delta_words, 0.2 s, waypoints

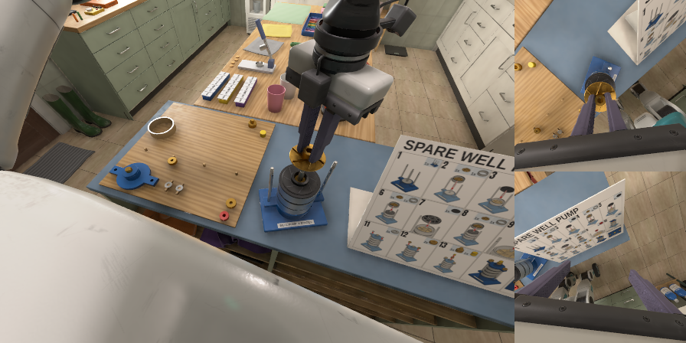R 481 155 40, 0 100 0, 62 0 -78, 128. L 100 284 253, 0 100 0, 59 0 -80, 21. Base. Head 23 54. Camera 1357, 0 81 58, 100 0 0

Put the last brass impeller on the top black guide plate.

R right 0 L left 1 down 13 tipaway 0 close 8 B500500500 E500500
